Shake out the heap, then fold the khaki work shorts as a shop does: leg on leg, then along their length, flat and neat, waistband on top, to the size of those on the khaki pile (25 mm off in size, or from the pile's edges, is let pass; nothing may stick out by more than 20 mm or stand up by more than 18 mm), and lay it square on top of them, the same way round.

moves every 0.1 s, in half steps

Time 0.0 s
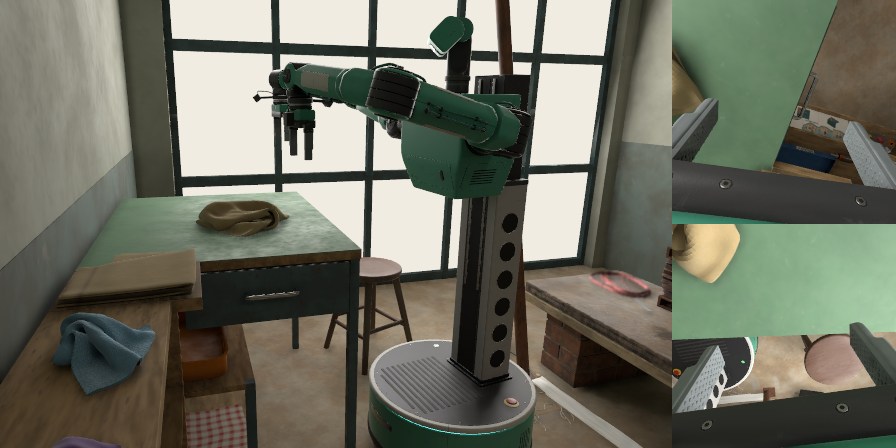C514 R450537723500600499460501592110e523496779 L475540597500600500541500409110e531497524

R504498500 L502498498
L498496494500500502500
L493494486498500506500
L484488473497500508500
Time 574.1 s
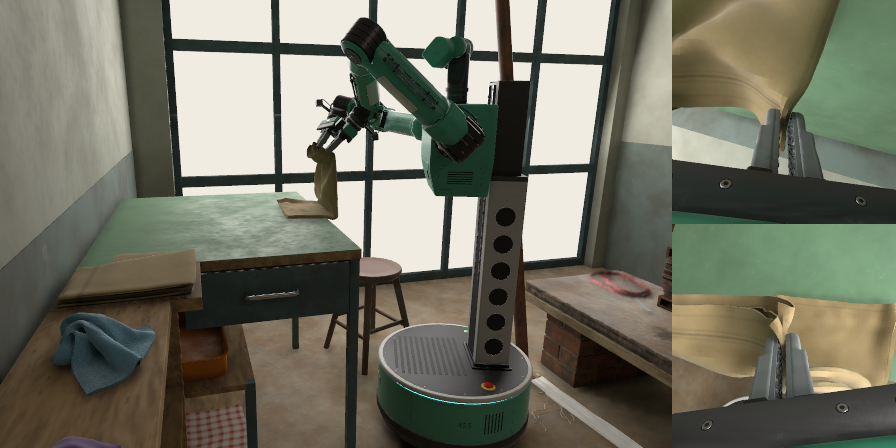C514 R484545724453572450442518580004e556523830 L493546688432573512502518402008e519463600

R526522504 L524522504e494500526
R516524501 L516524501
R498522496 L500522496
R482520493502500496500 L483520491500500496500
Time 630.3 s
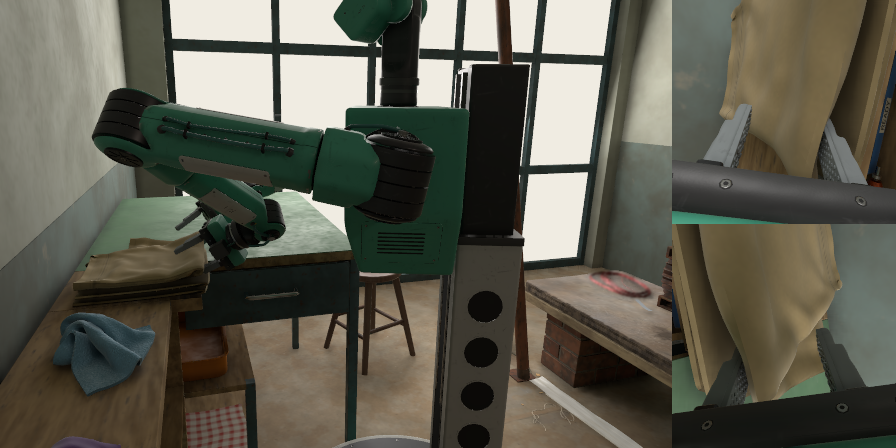C514 R399589561432548444451414485055e505540651 L414590513413548511549586514055e422512442

R476506492 L475506490e500492494
R478506493 L477506490e500492494
R478506493 L477504490
R482506493 L479504491
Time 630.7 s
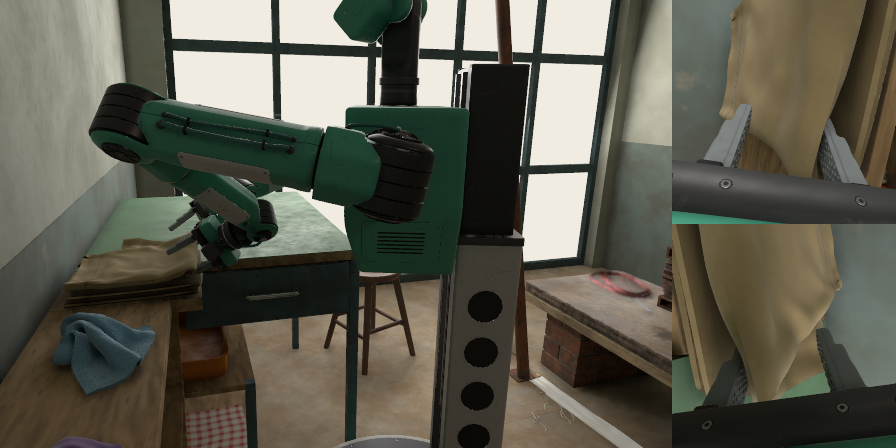C514 R396589560432548444451414485055e501541650 L410590512413548511549586514055e422510440

R482506493 L481506491
R486506495 L485506491
R490506495 L488504493
hold
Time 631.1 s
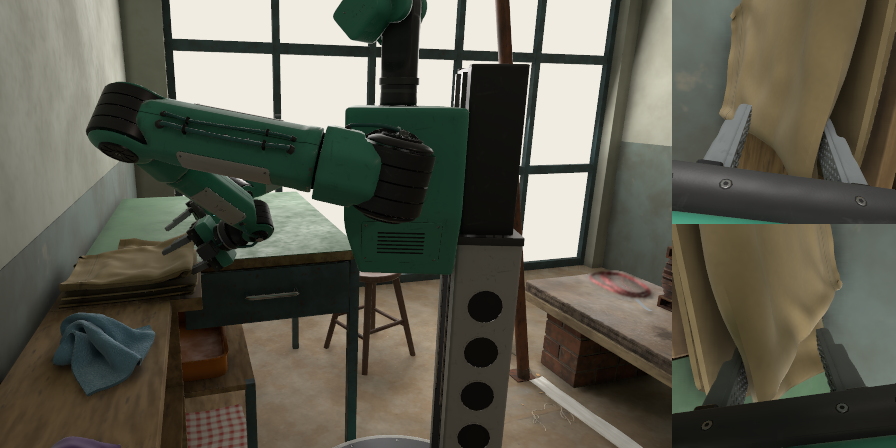C514 R394589559432548444451414486055e499541650 L409590511413548511549586514055e422510438

L492506495
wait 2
R496504498 L494502496
R496500498 L494498496
R498498498 L496496496
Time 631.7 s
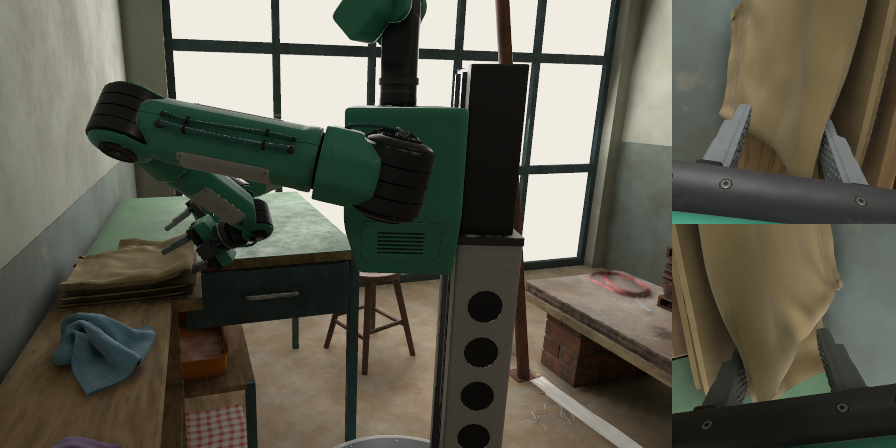C514 R394588559432548444451414485056e499541650 L408590511413549511550586514056e422509438

R500494498 L498494496
R502494498 L502492498
R504494500 L506494498
R510496501 L512496501
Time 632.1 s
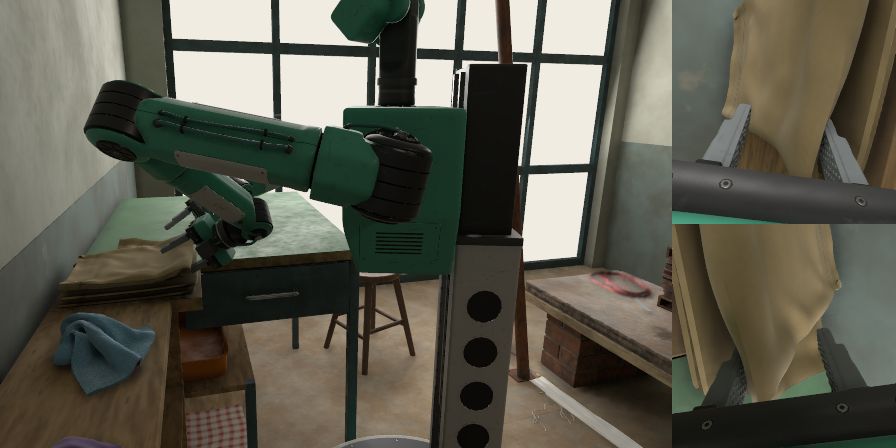C514 R394588560432548445451414485056e500541650 L408589511413548510549586514056e423509438

R514496501 L516498501
R518498501 L518498503
R520498501 L518498503
R520498501 L518498503
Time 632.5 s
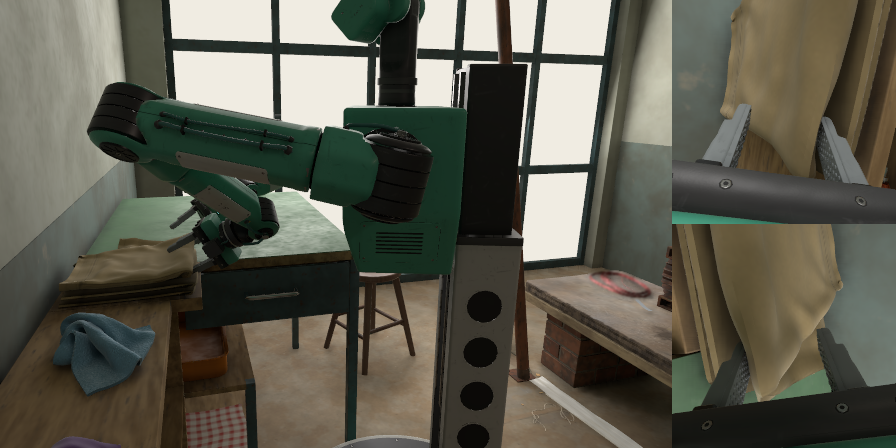C514 R397588560432548445451414485056e503540651 L412589512413548510549586514056e423509440

R520498503 L518498503
R516498503 L516498503
R512498501 L514500501
R508500499
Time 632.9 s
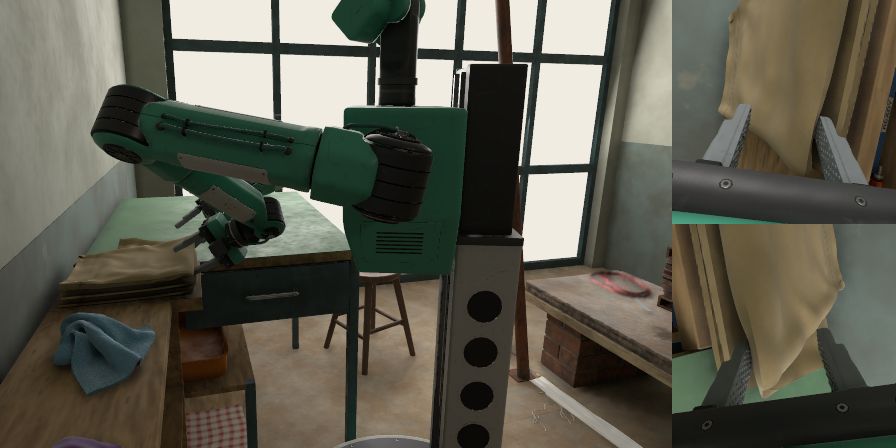C514 R400588561432548445451414485056e506539652 L415589513413548510549586514056e423510442

hold
hold
hold
R506498498 L506498500
R512498501 L512498501
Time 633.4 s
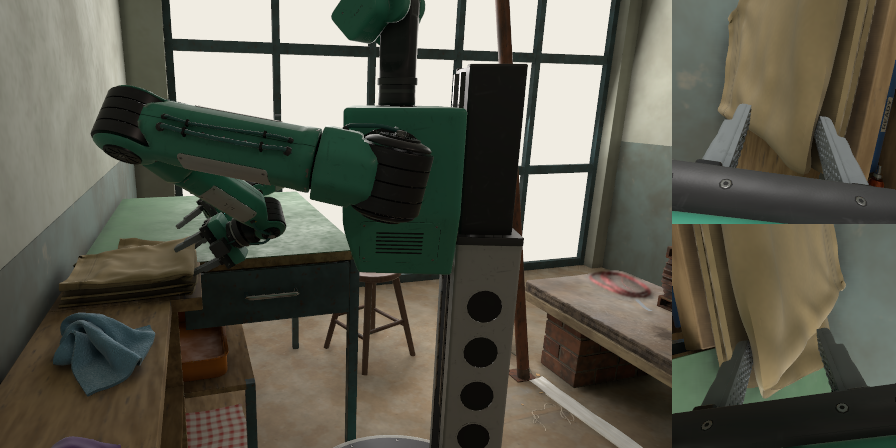C514 R401588561432548445451414485056e506539652 L415589513413548510549586514056e423510442

R518498503 L518498503
R520496503 L520498503
R522496501 L524498506
R524496504 L524498506
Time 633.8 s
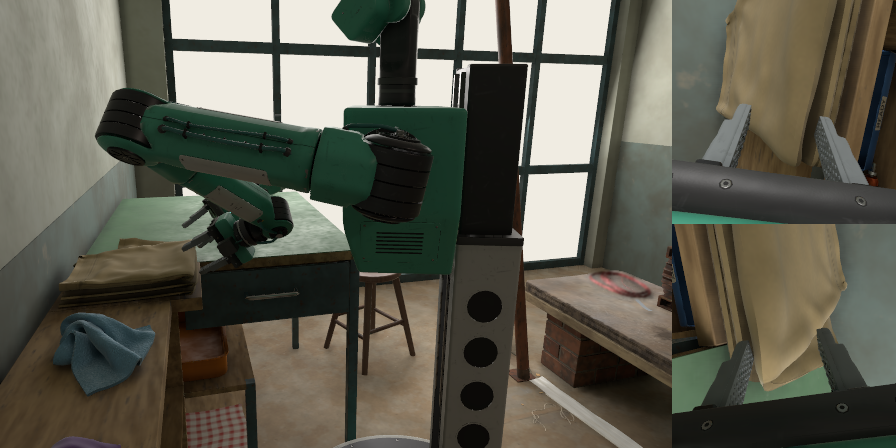C514 R405588563432548445451414485056e510538653 L419589514413548511549586514056e423511445

R524496504 L524496506
R522496503 L522496503
R518496501 L518496501
R514498501 L512496501
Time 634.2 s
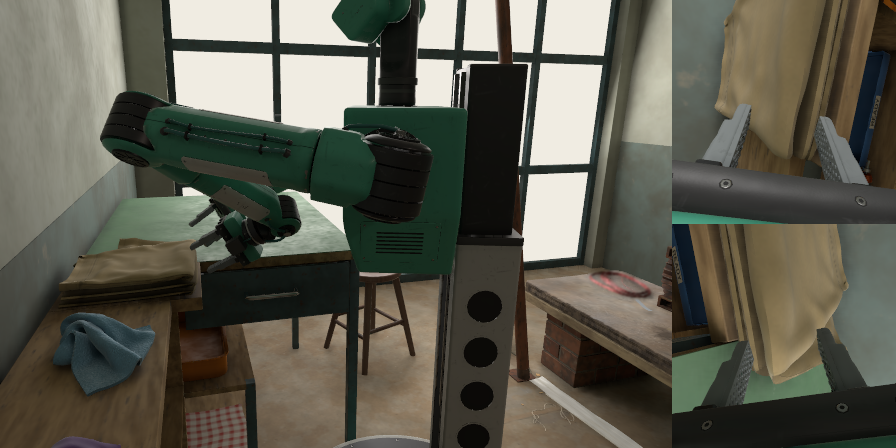C514 R409587564432548445451414485056e514537653 L423588515413548510549586514056e423512448

R508498499
hold
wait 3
R502498496
hold
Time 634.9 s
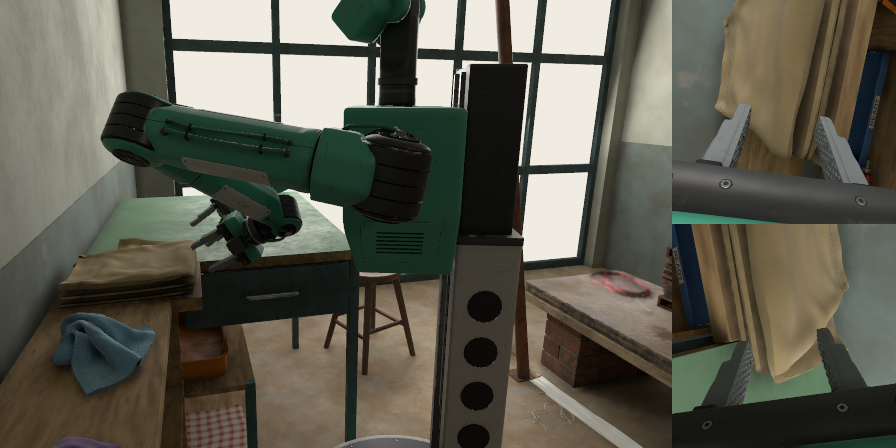C514 R409587564432548445451414485056e515537654 L423588515413548510549586514056e423512448

hold
hold
R502498498500500500514 L502496498500498494468
R502498498498498500500 L502492498501496488500
L502484496501494484500
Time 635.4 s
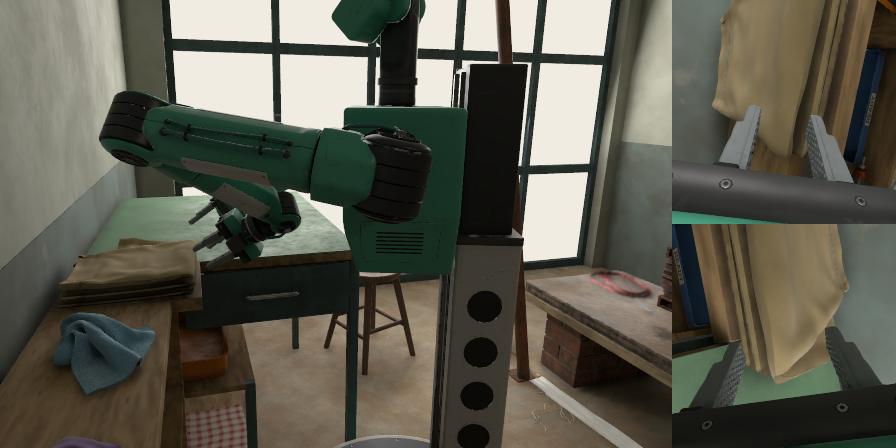C514 R409587564432548444451414485070e515537654 L423588515415552509552584515029e423512446

R502498498498498502500 L502480494501494484500
R502496500 L500476494501494484500e500480474
R502496502 L500476496501496484500
R502498502498498502500 L500478496501496484500
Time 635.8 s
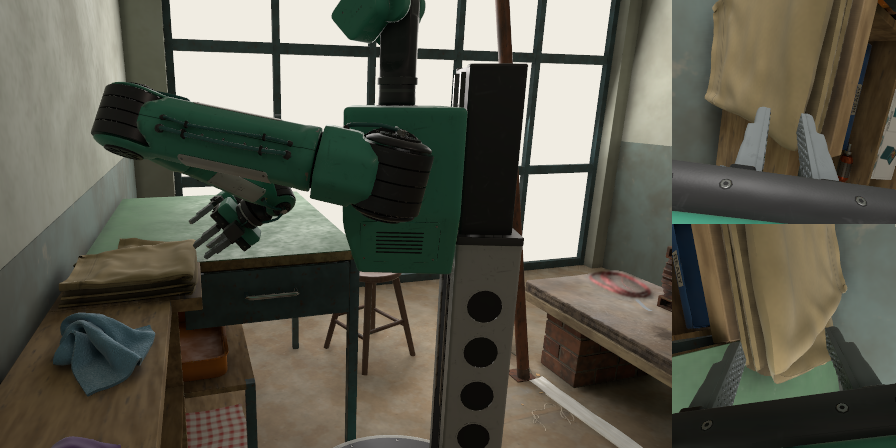C514 R409587564433547443452413486070e515536654 L423583515421561506562577518024e423508441

R502498502 L500484494501496484476
R502498502 L499488492501494480500
R502498502500498500500 L499492492501494478500
R502498502 L497496490500496476500
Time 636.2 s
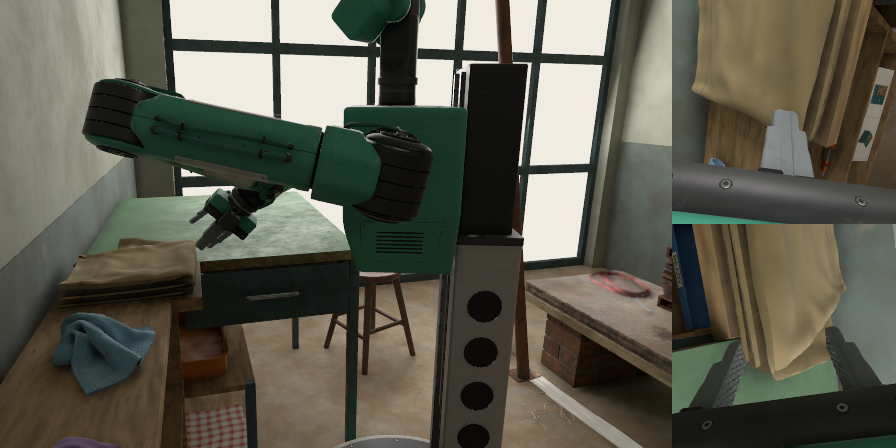C514 R409587565433546441453413486070e516535654 L423581514431572504571567521000e422508434

R502496502498498502500 L497498488500496474500
R502498502 L495496484500496474500
R502498502 L493496484500496474500
R502498502500498500500 L495498484502496476500
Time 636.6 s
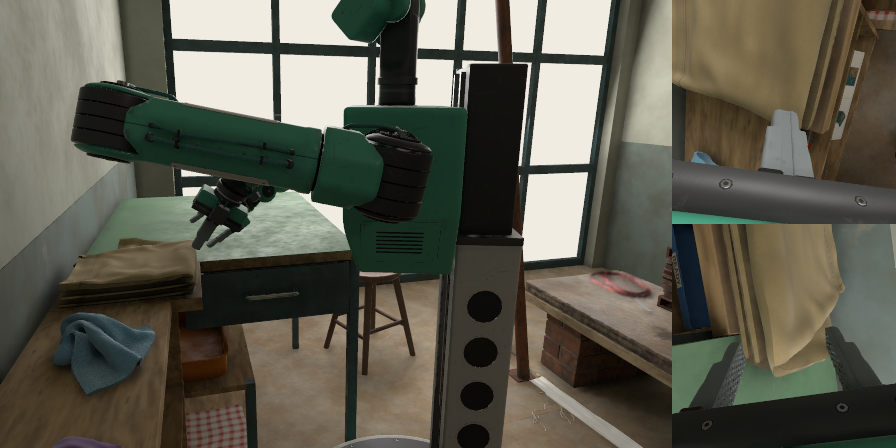C514 R409587566434545440453413486070e516534654 L421580511446584502582552523000e422509426

R502498502498498500500 L495498486502494476500
R502498502498498502500 L497500486500494474500
R502498502 L497500490500496474500
R502498502500498500500 L497504490499498478500
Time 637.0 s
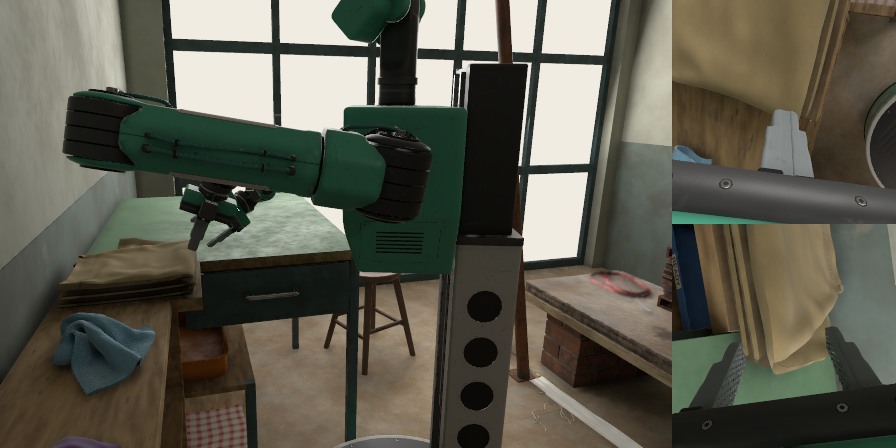C514 R409587567434544438454412487070e517534654 L420581509460592500589538526000e422512419

R502496502498498500500 L497508492499498480500
L499512492499498480500
R502498500500498502500 L499514492499498480500
R502498498500496502500 L500514494499498480500
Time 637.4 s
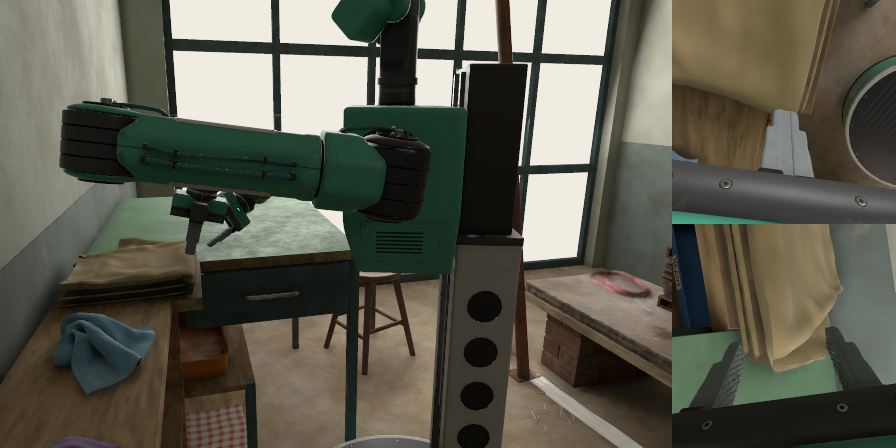C514 R409587568435543437455412487070e518534654 L419583507477597499594523527000e422515416

L504510496501498482500
L504504498501500490500
hold
L502498498500500500500
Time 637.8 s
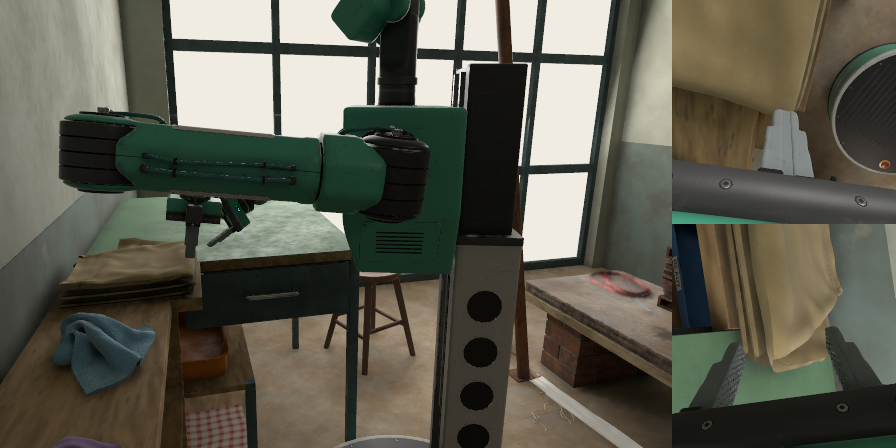C514 R410587568436542436455412487070e518535654 L420585507485599499595515527000e422518416

hold
L500500496
L500506496500500498500
L500512498
L500520498502500496500
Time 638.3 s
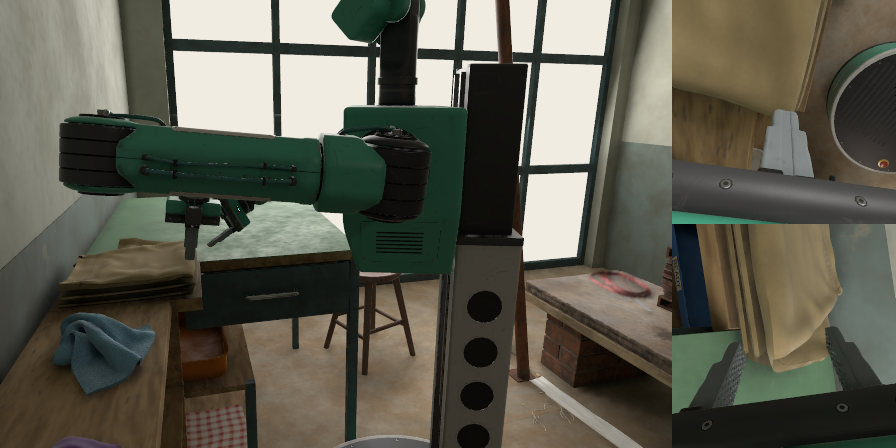C514 R410587568436542436455412487070e518535654 L419586507486599499595513528000e422519415

L498524498
L498526496502498498500
L500524496502498498500e500508502
L502520498e500506504
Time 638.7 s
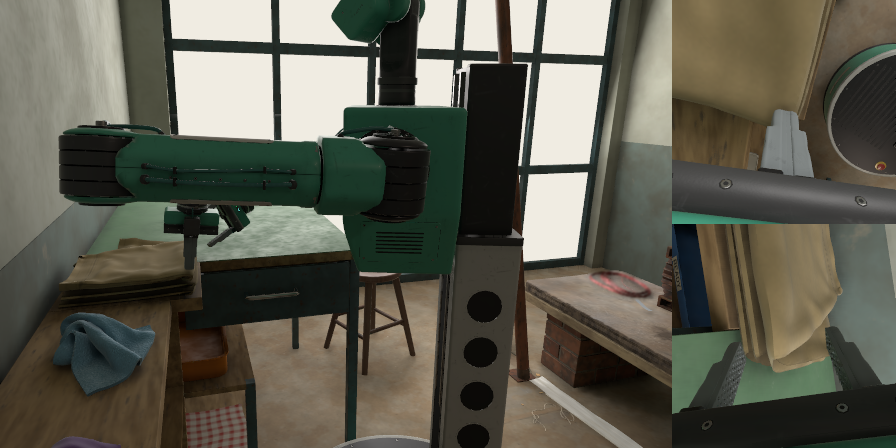C514 R409587568436542436455412487070e518535654 L419592506488599500595511529000e422522415

Re494496500 L502514498e500510502
L502514498
L500514498
L500512498
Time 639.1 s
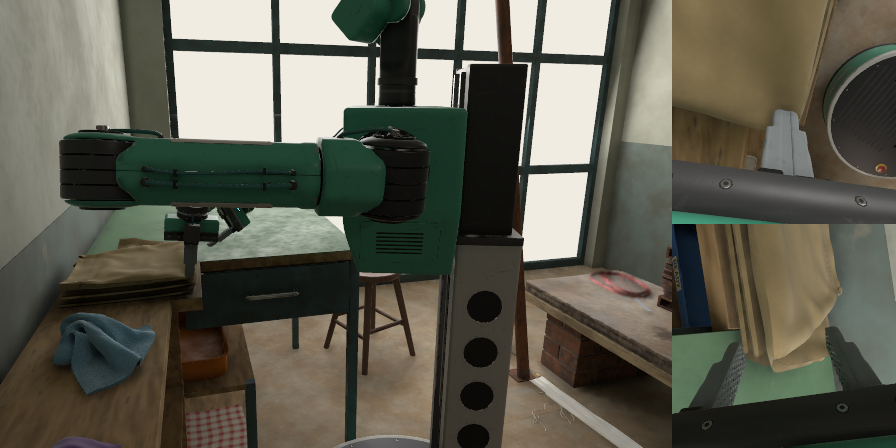C514 R410587568436542436455412487070e518534654 L419595506489599501595511529000e422524415

L502510498
L502508498
L500508498
hold
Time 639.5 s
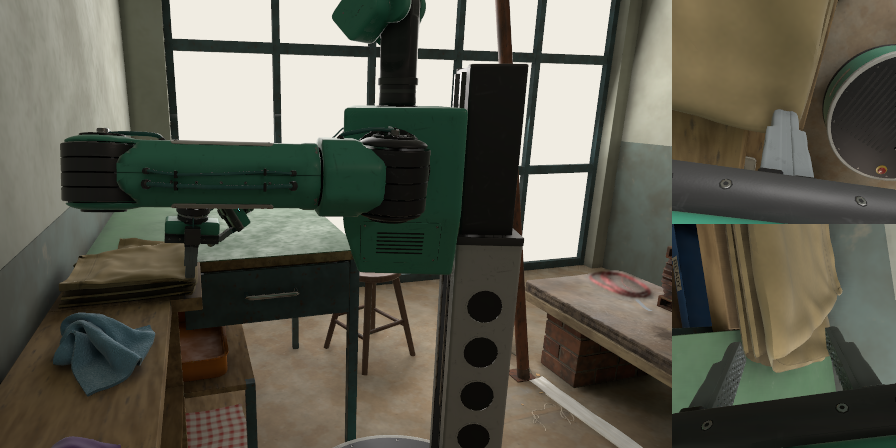C514 R410587568436542436455412487070e517534654 L419596507488599501595511529000e422525415

L500506496
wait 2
L500500496
L500492496
L500482498
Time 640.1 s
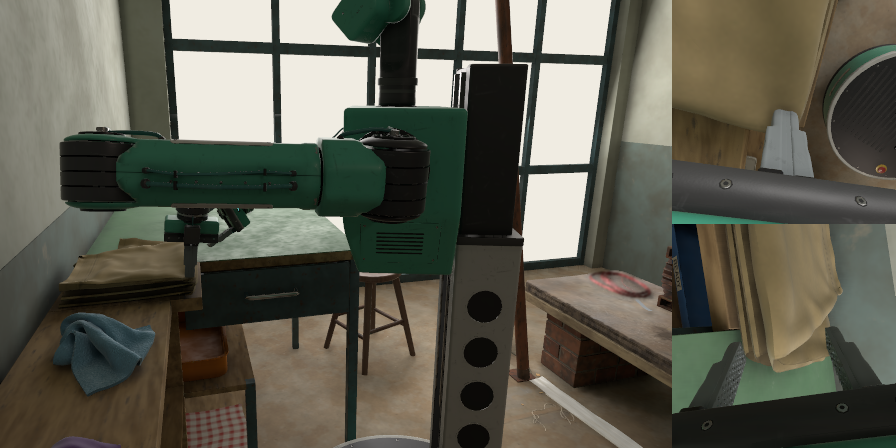C514 R409587568436542436455412487070e517534654 L419595506489599501595511529000e422524415

L502472498
L504462498
L504458498
L504462498
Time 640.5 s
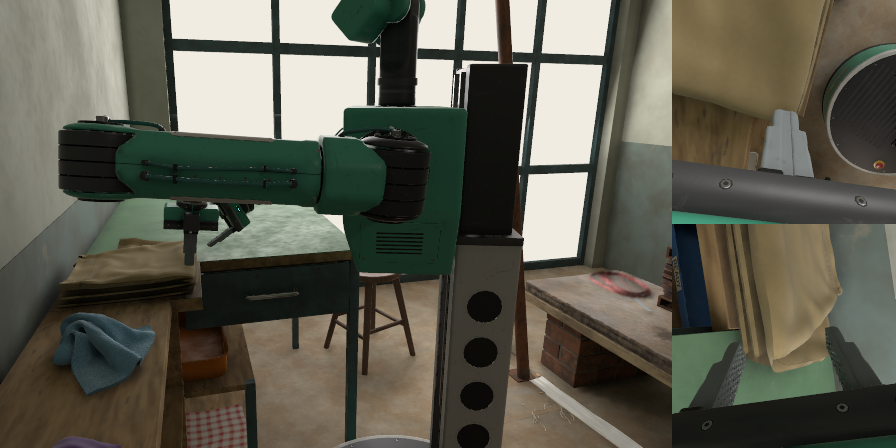C514 R410587568436542436455412487070e518534654 L419588507489599501595511529000e422521414

L504468498
L504482498
L502494498
hold
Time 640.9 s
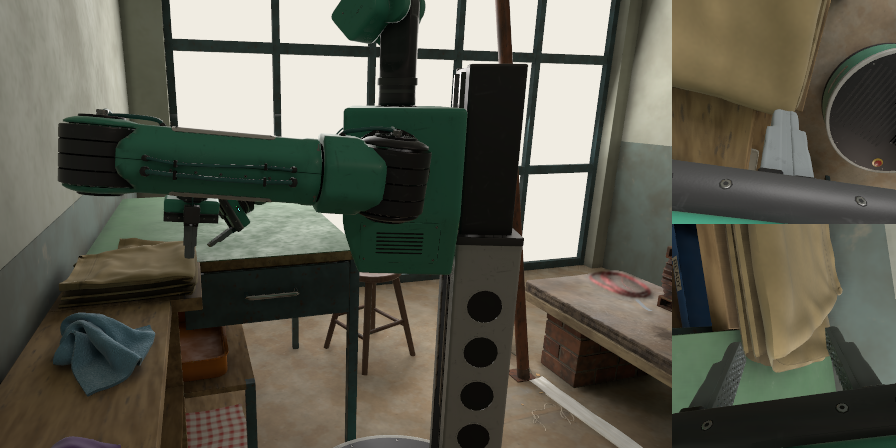C514 R410587568436542436455412487070e518534654 L419585507489599501595511529000e422518414

hold
L496502496
L488504493500500498500
L479510491
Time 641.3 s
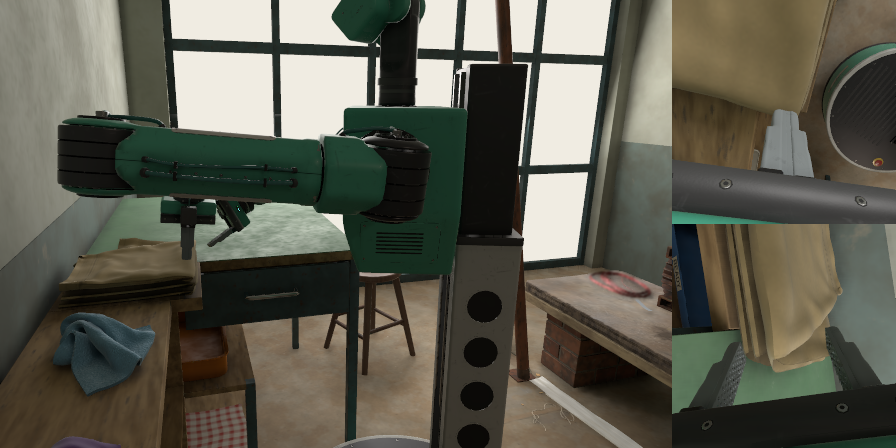C514 R410587568436542436455412487070e518534654 L417586506489599501595510529000e422519414

L475514490500502500500
L476516492
L484518493
L492520495500500500500
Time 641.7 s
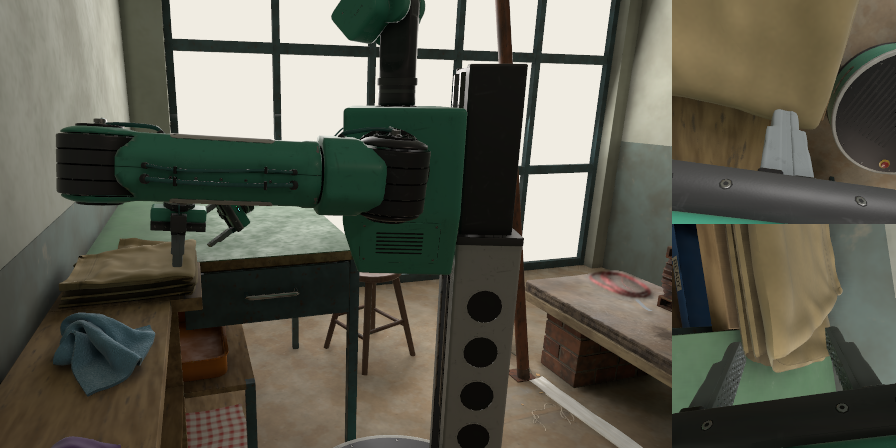C514 R409587568436542436455412487070e518534654 L413590505489599500596510528000e422521413

L498524498
L500526498
R502498498 L500528498
L500522498
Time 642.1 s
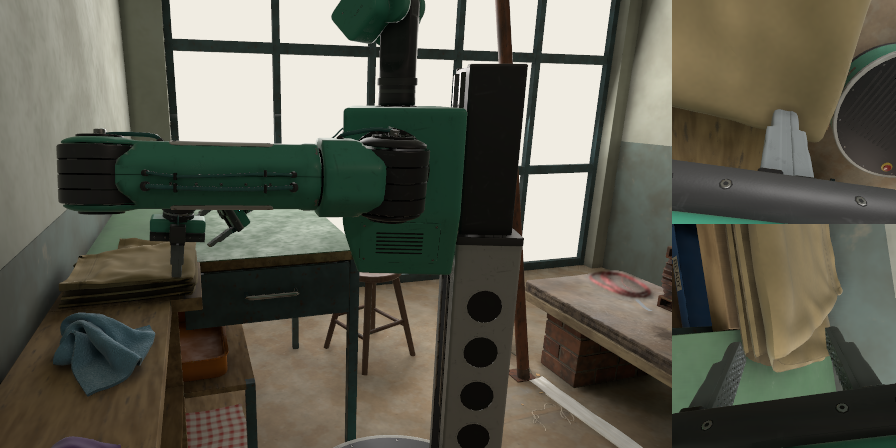C514 R410587568436542436455412487070e518534654 L412596505490599500596510528000e422525413

L502516498
L502508498
R502498498498500500500
hold
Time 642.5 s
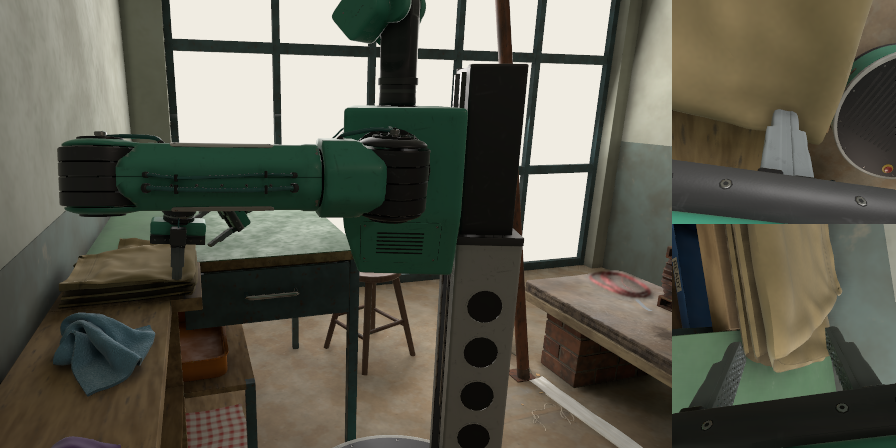C514 R410587568436542435455412487070e518534654 L412596505489599501596510528000e422526413

hold
L502498498
L502490498
L500478498
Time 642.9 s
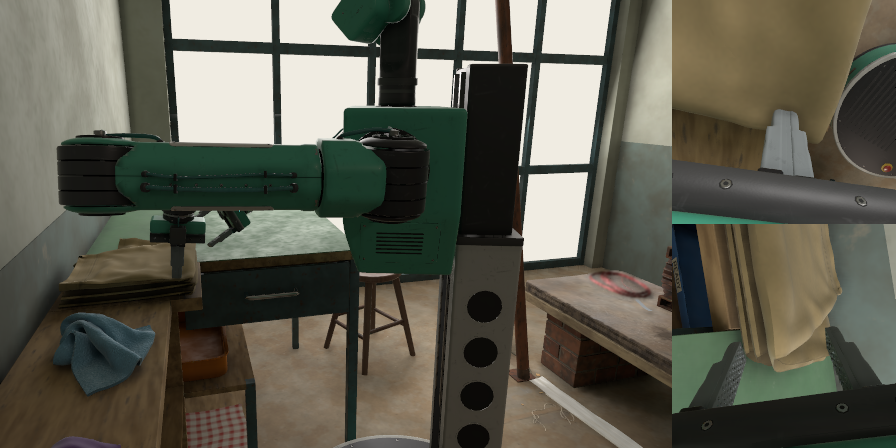C514 R410587568436542435455412488070e518534654 L412595505490599500596510528000e422525413

L500468498
L502468496
L500476496
L490486495
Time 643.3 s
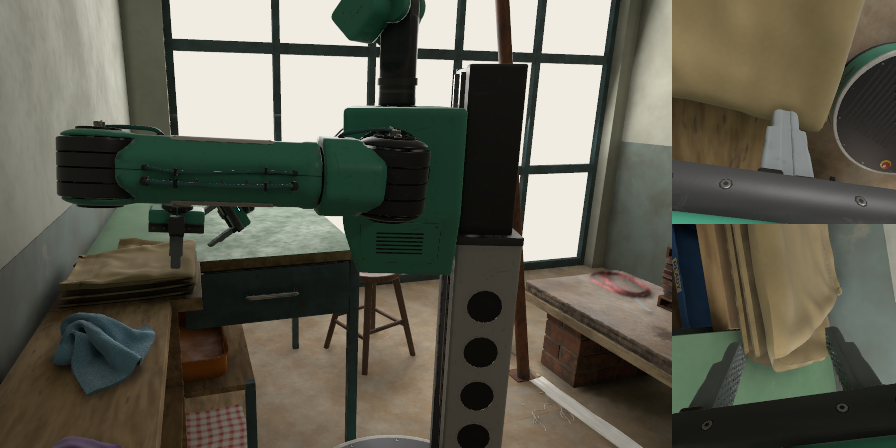C514 R410587568436542435455412487070e518534654 L412590504489599500596510528000e422522412

L478492493
L465496488e500496498
L453496485e502496494
R500496500502500498500 L449498483e502498494
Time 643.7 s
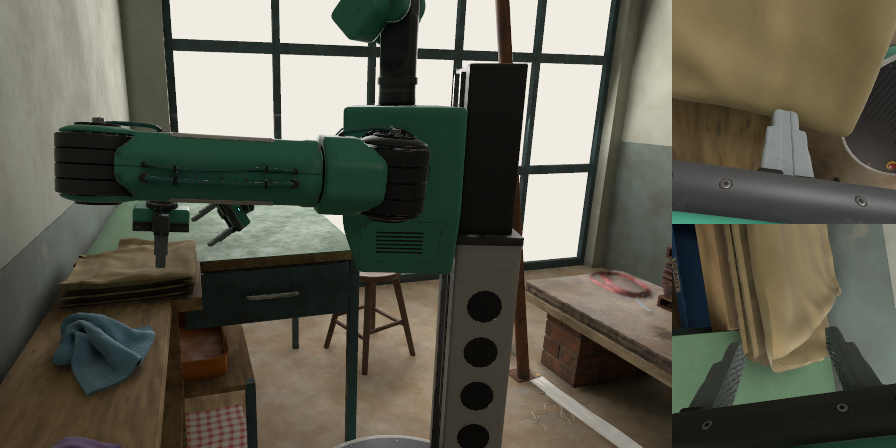C514 R410587568436542435455412487070e518534654 L403589502490599500596510528000e422521411

R498494504502502496500 L449500483e500506498
R491482507502502496500 L457494487
R489484509 L473500488
R485482513502502496500 L486508493
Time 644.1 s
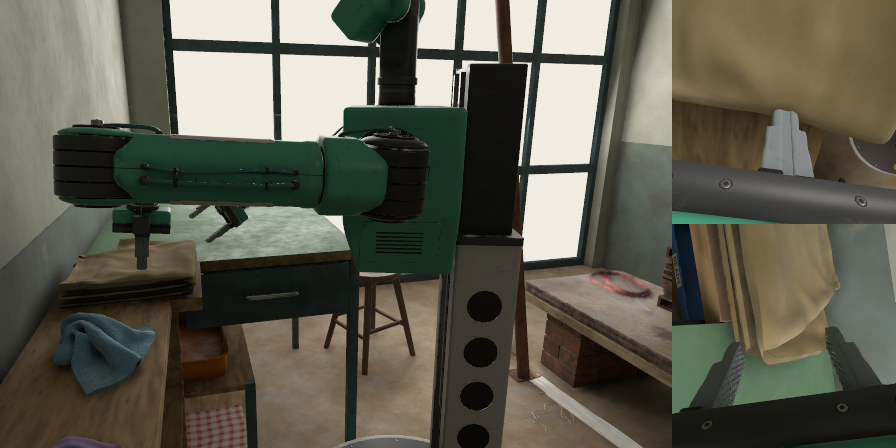C514 R407584571437544437452413487070e518533654 L395589500490599500596510528000e423522410

R483480517502502496500 L494516498
R481478517502502498500 L498526498
R481482517502502498500 L500530498
R481484515502502496500 L502528498
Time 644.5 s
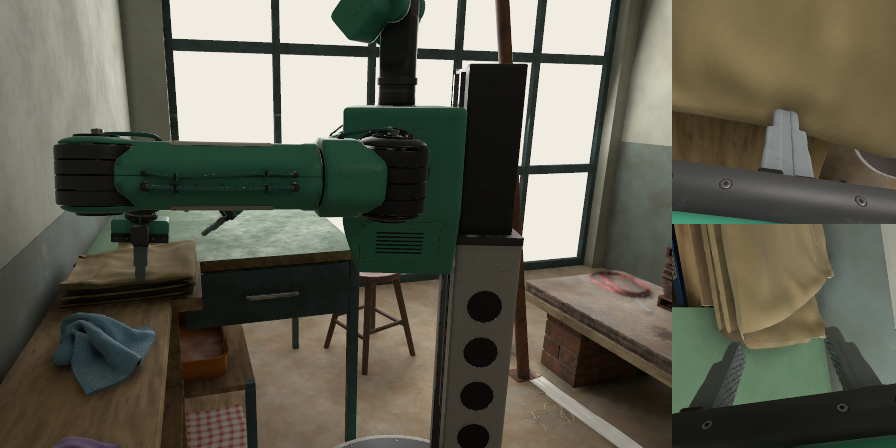C514 R403580575437547438450414486070e517533654 L395595500490599500596510528000e422524410

R481488515 L502520498
R479494513502502498500 L502510498
R477500509
R474502506
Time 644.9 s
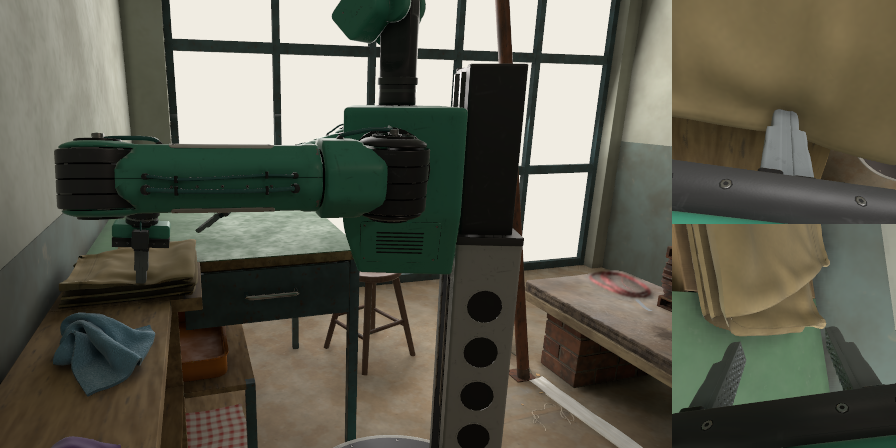C514 R398580577437548439449415486070e514533654 L395597500489599500596510528000e422526410

R472502504502502498500
R468502504 L502496498
R464502504502502500500 L502490498
R464506504502502500500 L502480498
